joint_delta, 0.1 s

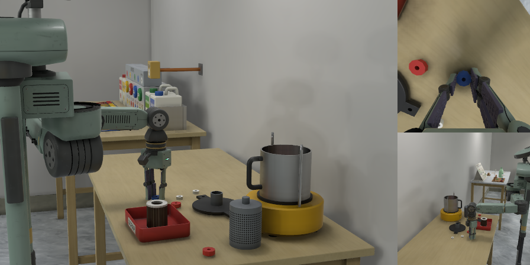R joints -107 94 93 102 87 86 142, 505 422 23, -1 0 -100, -69 72 0, 29. Torso joints 612. Base. Camera 153 -1314 557, 27 95 -19, 96 -27 0

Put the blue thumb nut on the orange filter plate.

R500511488501487509469495 B500500500
